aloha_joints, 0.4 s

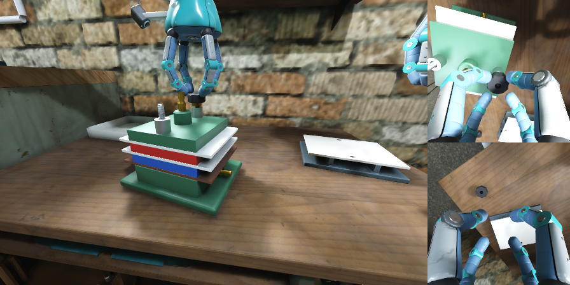R joints 101 69 -72 118 108 -91 55, 406 -211 172, 0 0 -100, 95 30 0, 43, tips 0 -29 123, 29 0 123, 0 28 123, -28 0 123. L joints 104 46 -76 99 -76 90 121, 460 99 151, 0 0 -100, 70 71 0, 31, tips 0 22 122, 22 0 122, 0 -23 123, -22 0 122. Torso joints 266. Base. Head 10 22. Camera 171 16 170, 91 16 -38, 18 -98 0
[1.824, 0.795, -1.324, 1.720, -1.327, 1.572, 2.106, 0.25, 0.000, 0.022, 0.122, 0.022, 0.000, 0.122, 0.000, -0.023, 0.123, -0.022, 0.000, 0.122, 1.768, 1.201, -1.251, 2.068, 1.893, -1.590, 0.956, 0.34, 0.000, -0.029, 0.123, 0.029, 0.000, 0.123, 0.000, 0.028, 0.123, -0.028, 0.000, 0.123, 0.266, 0.000, 0.000, 0.000, 0.176, 0.383]

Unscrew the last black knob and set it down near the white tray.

[1.773, 0.781, -1.243, 1.716, -1.362, 1.635, 1.145, 0.24, 0.000, 0.020, 0.120, 0.016, 0.000, 0.119, 0.000, -0.016, 0.119, -0.017, 0.000, 0.119, 1.768, 1.201, -1.251, 2.068, 1.893, -1.590, 0.956, 0.35, 0.000, -0.029, 0.123, 0.029, 0.000, 0.123, 0.000, 0.028, 0.123, -0.029, 0.000, 0.123, 0.266, 0.000, 0.000, 0.000, 0.176, 0.383]
